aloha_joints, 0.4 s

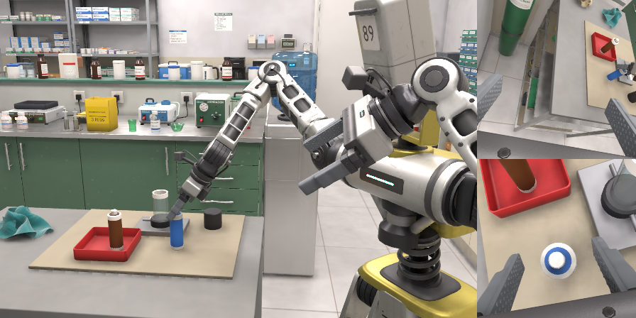R joints -2 126 -27 125 -122 39 96, 382 -489 126, 46 -36 -81, -62 -78 0, 73. L joints 90 49 -36 121 -81 87 44, 384 110 417, 49 -63 -60, -61 -74 28, 110. Torso joints 423. Base. Camera 796 627 603, -47 -84 -27, -88 48 0
[1.574, 0.855, -0.627, 2.109, -1.420, 1.517, 0.775, 1.00, -0.040, 2.201, -0.474, 2.185, -2.122, 0.681, 1.676, 0.66, 0.423, 0.000, 0.000, 0.000]

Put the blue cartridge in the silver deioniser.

[1.573, 0.856, -0.627, 2.110, -1.421, 1.516, 0.775, 1.00, -0.074, 2.146, -0.464, 2.178, -2.193, 0.714, 1.719, 0.66, 0.424, 0.000, 0.000, 0.000]
